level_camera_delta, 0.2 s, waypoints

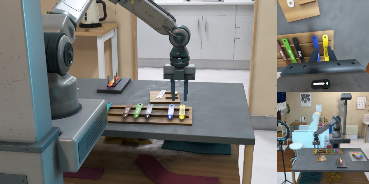R 139 445 1334, 0 100 0, 99 0 -14, 31. Base. Camera 508, -1 30 95, 100 2 0

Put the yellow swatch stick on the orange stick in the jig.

R510505486500499500500 B500500500
